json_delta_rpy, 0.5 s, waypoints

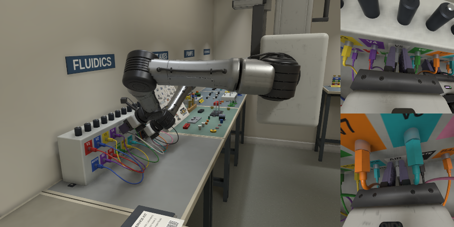R 635 -89 68, 82 0 -58, 0 -100 0, 13. L 637 46 150, 81 -1 -58, 0 -100 0, 13. Base. Camera 52 976 494, 35 -90 -25, -93 -36 -2

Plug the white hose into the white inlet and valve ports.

{"right": {"position": {"x": 4.5, "y": 0.1, "z": 1.0}, "rotation": {"roll": 0.0, "pitch": -0.1, "yaw": -0.1}, "grip": 0.00}, "left": {"position": {"x": 8.3, "y": 1.1, "z": 2.9}, "rotation": {"roll": 0.2, "pitch": -1.2, "yaw": 0.5}, "grip": 0.00}}
